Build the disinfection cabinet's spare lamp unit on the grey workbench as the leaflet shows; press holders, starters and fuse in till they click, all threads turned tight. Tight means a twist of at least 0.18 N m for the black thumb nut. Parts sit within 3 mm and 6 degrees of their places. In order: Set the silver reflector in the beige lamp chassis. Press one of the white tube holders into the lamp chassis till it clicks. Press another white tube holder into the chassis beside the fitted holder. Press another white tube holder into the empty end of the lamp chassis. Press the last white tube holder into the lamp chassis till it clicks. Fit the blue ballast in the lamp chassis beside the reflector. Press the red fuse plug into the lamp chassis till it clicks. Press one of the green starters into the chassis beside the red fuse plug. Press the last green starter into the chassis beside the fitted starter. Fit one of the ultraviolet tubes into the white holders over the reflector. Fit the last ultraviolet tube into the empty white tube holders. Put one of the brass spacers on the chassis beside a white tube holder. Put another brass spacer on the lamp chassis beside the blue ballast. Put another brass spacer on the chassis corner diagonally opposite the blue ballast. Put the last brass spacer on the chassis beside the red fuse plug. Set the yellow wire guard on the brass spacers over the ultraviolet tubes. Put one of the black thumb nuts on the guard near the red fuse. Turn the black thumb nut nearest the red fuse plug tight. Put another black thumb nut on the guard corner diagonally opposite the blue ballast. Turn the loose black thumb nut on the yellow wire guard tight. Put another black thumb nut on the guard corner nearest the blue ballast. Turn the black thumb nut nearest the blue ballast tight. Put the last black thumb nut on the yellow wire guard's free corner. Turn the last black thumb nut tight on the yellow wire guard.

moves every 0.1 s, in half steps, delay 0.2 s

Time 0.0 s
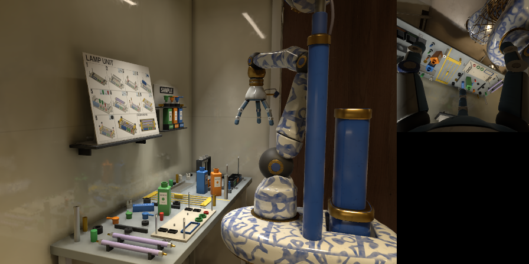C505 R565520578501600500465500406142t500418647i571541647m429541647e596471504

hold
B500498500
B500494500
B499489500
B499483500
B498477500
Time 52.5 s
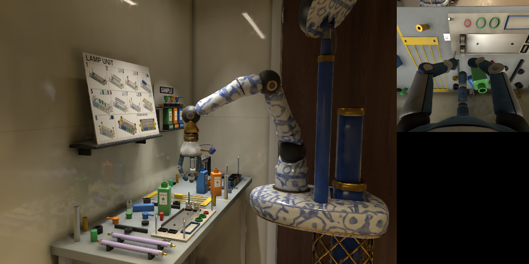C505 R496576553500600501423500437024t500480646i517510647m483510646e571480552

B501550500
B500551500
B500550500
B500549500
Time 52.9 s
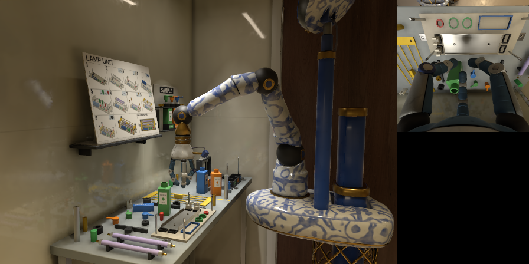C505 R488576534500600501423501437024t500480646i517510647m483510646e564480533

B501547500
B501545500
B500541500
B500537501
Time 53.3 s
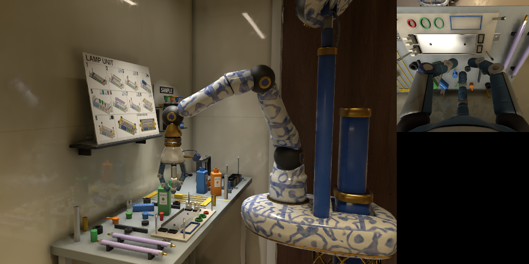C505 R481576515500600501423501437024t500480646i517510647m483510646e556480514

B500532501
B501527500
B500520500
B500514500
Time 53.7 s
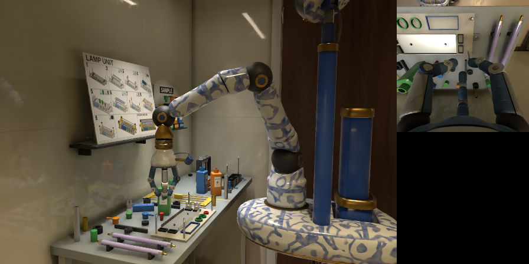C505 R475576499500600501423501436024t500480646i517510647m483510646e551480499

B500509500
hold
hold
hold
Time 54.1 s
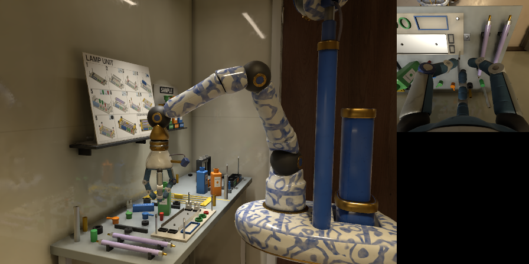C505 R473576493500600501423501436024t500480646i517510647m483510646e548480492

hold
hold
R492502517500510503500m499501500
R483506537500520506500
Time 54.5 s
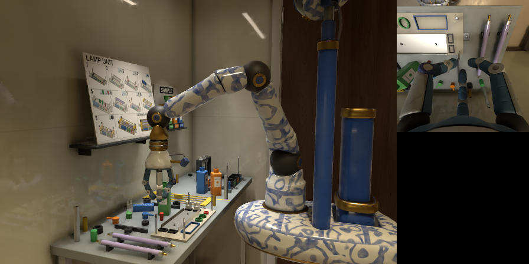C505 R473576493500600501423501436024t500480646i517510647m483510646e548480492

R475510554501536510500
R469512565500550514500
R464514574499562518500
R461514582496570521500
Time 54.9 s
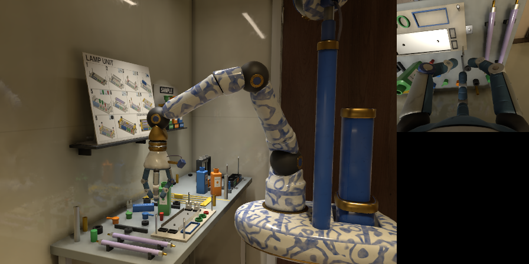C505 R470577500496600502415498448024t500480646i517510647m482510647e547481493

R458516585492574523500e477512500
R458516588489576523500
R457516589487576524500
R458516588485576524500
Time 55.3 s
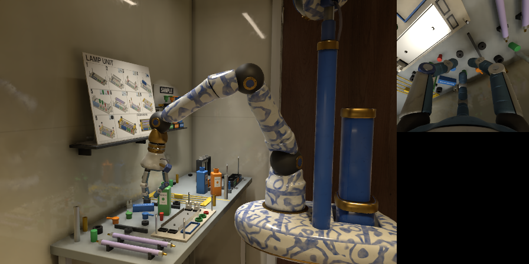C505 R461580516483599503402483495025t500480646i517510647m482510647e543482494

R458518588482574524500
R457518586479572524500
R457518586477572526500e459522527
R457516586475570528500e461522531
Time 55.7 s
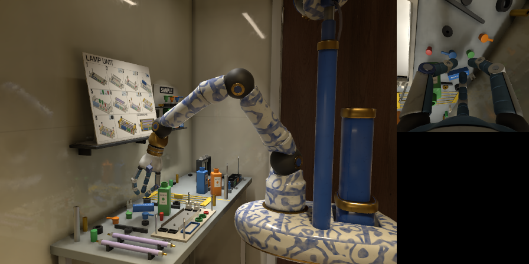C505 R452583535469595506418470549025t500480646i517510647m482511647e535486497

R458516585472568528500
R459518584470564527500
R462520572472556526500
R468524558476546521500
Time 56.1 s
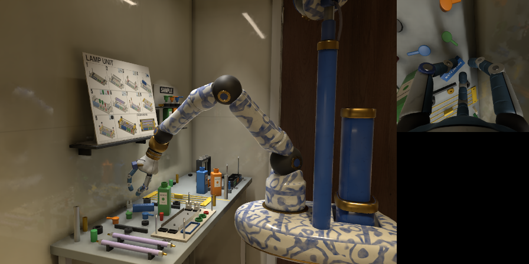C505 R443587553456589508459472587025t500480646i517510647m482511647e526491504

R475530540485530516500
R482532521490516510500
R492522506496506504500
hold
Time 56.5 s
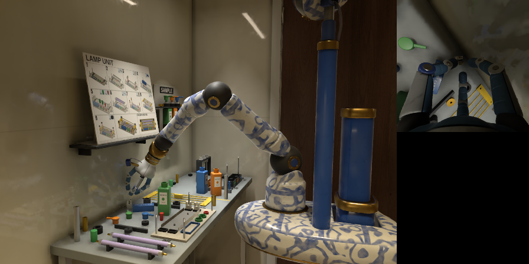C505 R436592566446584511495484599025t500480646i517510647m482511647e520495513

hold
R500498500
hold
hold
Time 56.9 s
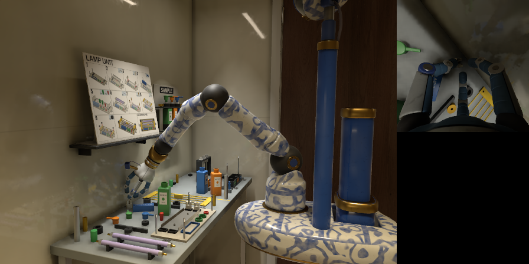C505 R435595567445583511498486599025t500480646i517510647m482511647e518497515

R500500503489496500500
R501500507477490500500
R501508510467486502500
R500516508465484502500
R497528506473488502500e476534550
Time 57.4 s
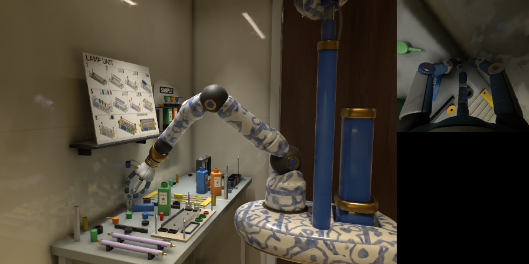C505 R435595568445583503495493600025t500480646i517510647m482511647e518497519

R494534503484492501500
R494532497493496501500
R496524499
R499514499
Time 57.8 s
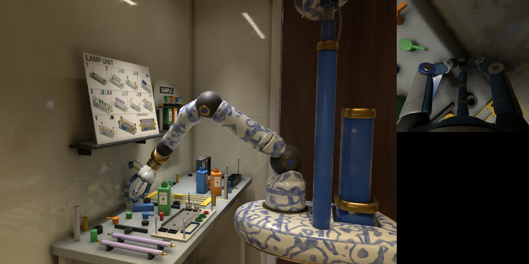C505 R434601568445582483486512598025t500480646i517510647m482511647e513503529

R500506500
hold
hold
Rt500504501i495497500m504498500
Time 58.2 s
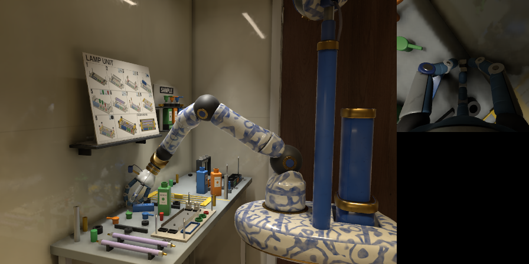C505 R434604568445581481486513598025t500480646i517510647m482511647e512505530

hold
Rt500504500i495497499m504498500
Rt500506500i494497500m504497500
Rt500506500m504497500
Rt500503498i496498498m504498498
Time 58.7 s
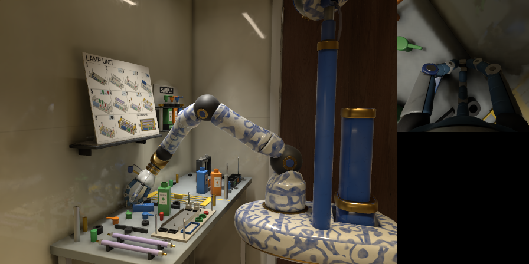C505 R434604568445581481486513598017t500484647i513507647m485509647e512505530

Rt500509494i488492491m512493492
Rt500515490i480487485m520488486
R500498500t500518490i479487484m521488486
R500496500t500513493i485490489m514492491
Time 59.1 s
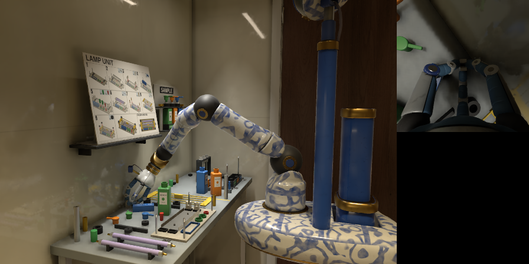C505 R434604568445581481486513598011t500486646i510507646m488507646e512505530

R500492500m513492492
R501488501i485489490
R501486501
R503486500
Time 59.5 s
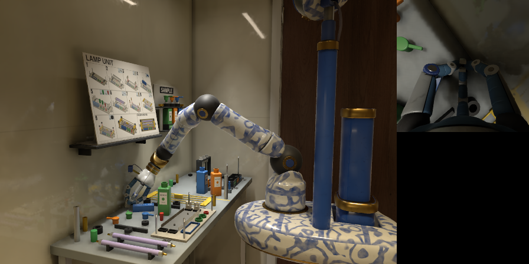C505 R434604568445581481486513598008t500487645i509506645m490506645e512505530

R501488499
hold
R500498500
hold
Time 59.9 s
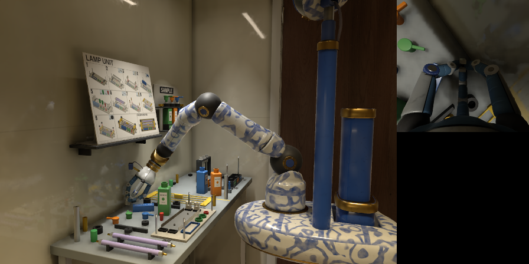C505 R434601568445581481486513598008t500487645i509506645m490506645e513503530

Ri486488489
R506490497501498501500
R514474491506494503500
R525460477514484506500
R538456456526470511500
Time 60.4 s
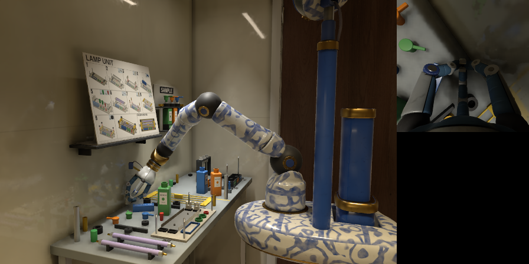C505 R434600568444581481485512598008t500487645i509506645m490506645e514502529

R551454438537458514500e561432453
R559452421547448515500t500515492i484486488m515491491
R563454411554442514500t500517490i481485485m518490488
R567456406555440512500t500519489i479483483m520489486
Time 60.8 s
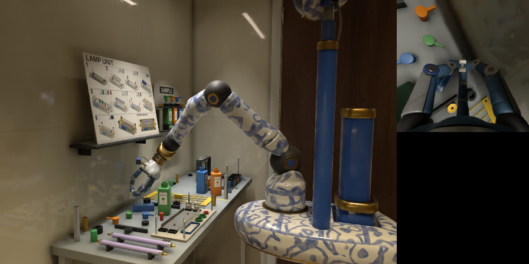C505 R442591560442580484466494594008t500487645i509506645m490506645e523491523

R566460408554438505500
R565466406554438500500
R560474408549436490500m519489487
R556484409544434479500e558482467
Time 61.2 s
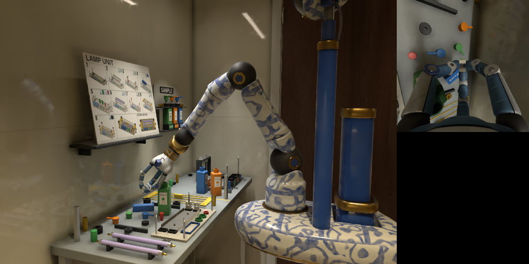C505 R455582541440580490434458562007t500487645i510505645m491506644e544476516

R546500419535434467500e520500452
R539514429527436456500e484516442
R534524440520440449500
R531532446511440443500
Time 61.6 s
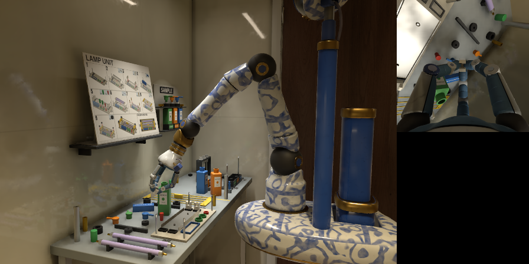C505 R467579522456589491411456510007t500487645i510505645m491506645e556472510

R528538449503438443500
R525540452496438445500
R524542456490442451500i479483483m518488487
R521544462486448458500
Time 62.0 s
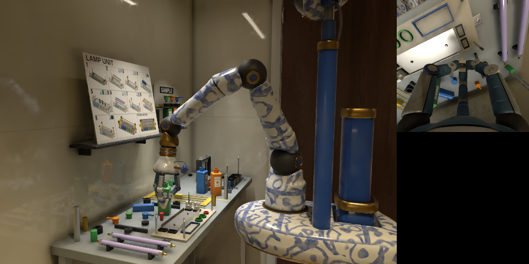C505 R475585510496599489406493466007t500487645i510505645m491506645e545479500

R517544472486462469500
R510544484491478483500e458542489
R506536491496490493500t501514492i486486489m511492493
R501518499i486487489m510493493
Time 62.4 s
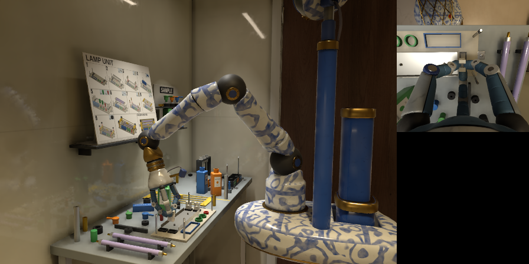C505 R481594502531594486427514434007t500487645i510505645m491506645e529491497

Rt501514492
Rt501514492
hold
R499502499500502497500
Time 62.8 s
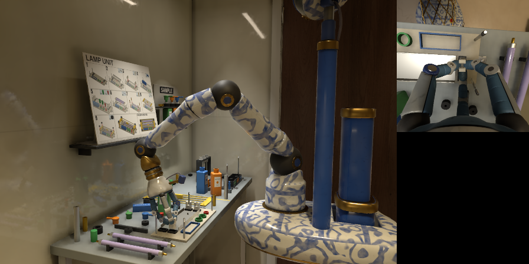C505 R481599501535593486430516430007t500487646i510505645m491506645e526495496

R499506499501504493500
R500508500501504493500
R500508500t501515492i486486489m509493494
R500508500
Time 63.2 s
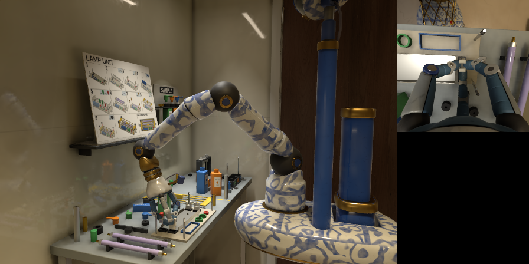C505 R481599501537592485429518432007t500487645i510505645m491506645e525496496

R500510500
R500508500
R500506500t501516491i485485488m511492493
Rt501518490i482484486m513491492
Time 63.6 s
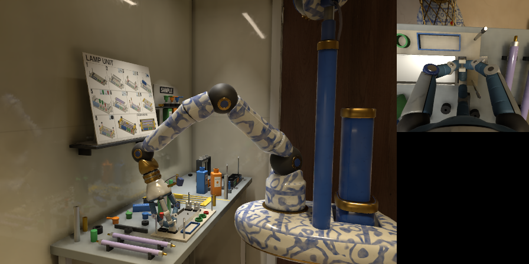C505 R481601501538591485429519432007t500487645i510505645m490505645e523497495

Rt501520488i480483483m515490489
Rt501521487i479483482m516489488
R501500499t501520488m516489489
R501496501t501520488
R501490501
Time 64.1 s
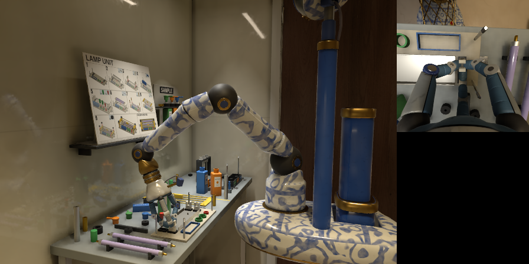C505 R481601501538591485429519432007t500487645i510504645m491505644e523498495

R500486500t501514492i485486488m509493494
R500488500t501514493i486486489m508493495
Rt501514493
Rt501516492m508494495
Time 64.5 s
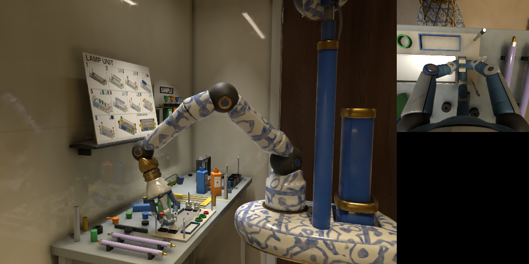C505 R481599501538591485429518432007t500487645i510505645m491505645e524497496

Rt501516491
hold
R501502499500502497500
hold
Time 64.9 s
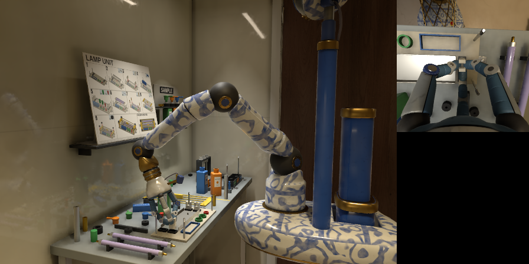C505 R481599501538591485429519432007t500487646i510505645m490505645e524496496

R501504499500502497500
R503506500
R500510500
R499510501t501516491m507494495
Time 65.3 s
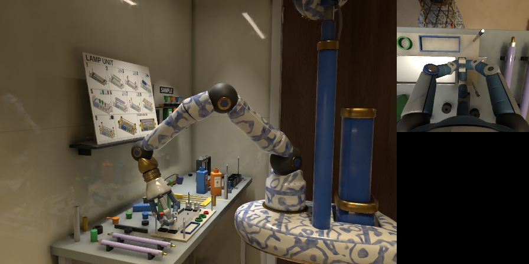C505 R482600500540591485429520433007t500487646i510505645m490505645e523497496

R500508500t501516491i485486488
Rt501516491i484485488m508493495
R500506500t501517490i482484485m511492493
Rt501519489i480483483m513490491
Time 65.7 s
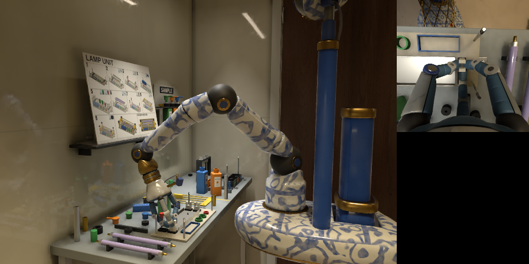C505 R482601500540591485429520433007t500487645i510505645m490505645e523498496

Rt501520487i478482481m514490490
R501502501t501520488i479482482
R501496501t501520488i479483483
R500492500t501520488
R500488500t502518490i482484485m510492493
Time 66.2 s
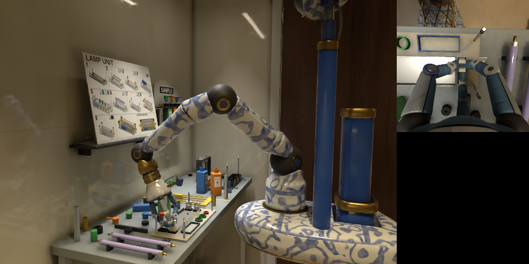C505 R482601501540591485429520433007t500487645i510504645m491505644e523498496

R500488500t501514492i486486489m505494496
Rt502514492
Rt502514492i485485488m505494497
Rt502516492
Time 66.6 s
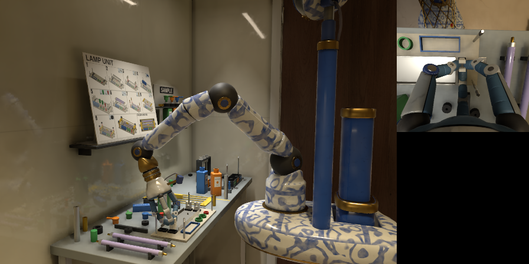C505 R482599501540591485429520433007t500487645i510504645m490505645e523497496

Rt502516491
R500502500501502501500t502516491m506495496
R501502501501502507500t502516491
R501504501503502508500t502516491
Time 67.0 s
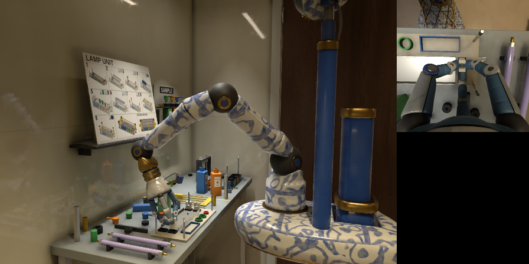C505 R482599501539591485428520433008t500487645i510504645m490505645e524497496

R501506501t502516492
R499510499t502516492
R500512500t502516492
R500508500t502515492
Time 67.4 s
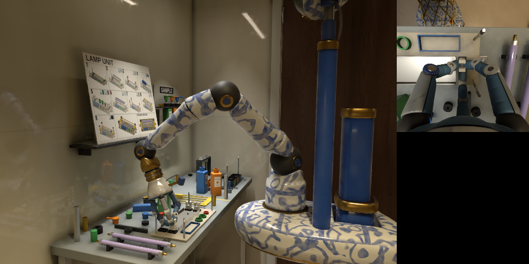C505 R482600501536592486427518434008t500487645i510504645m490505645e525495496

Rt502517490i483484486m508493495
Rt502519489i480483483m511492493
Rt502521487i478482481m513491491
Rt502520488
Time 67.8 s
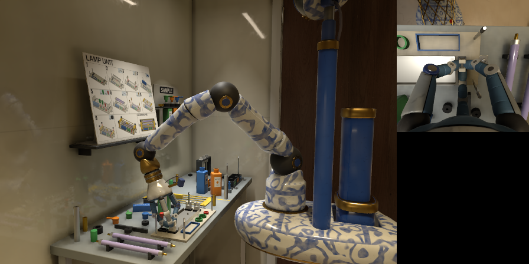C505 R481601501536592486427518434007t500487646i510504645m490505645e524496495

R501502501499500499500t502520488i480482483
R501498501499500496500t502520488m512491492
R500498500497500492500t502520487
R500498500497500492500t502518489i482483485m509492494
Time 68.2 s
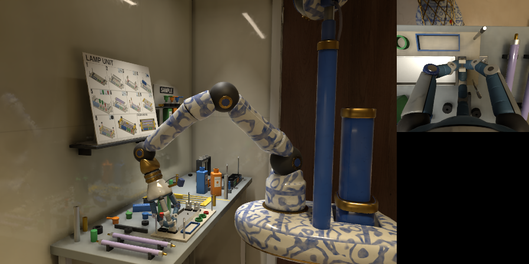C505 R481601501536592485427518434007t500487645i510504645m491505644e524496496

R500502500497502494500t502519488i481483483m511491493e489514497
R503508500t502520488i479482482m512491492
R503510500499500499500t502520488
Rt502520488
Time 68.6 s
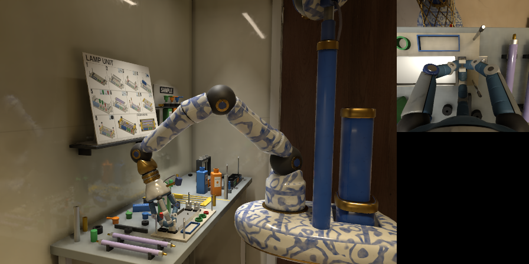C505 R481601501540590483427520434007t500487645i510504645m491505645e522498496

Rt502520487
Rt502520487
Rt502520488
R504506499503500503500t502520488m511491493
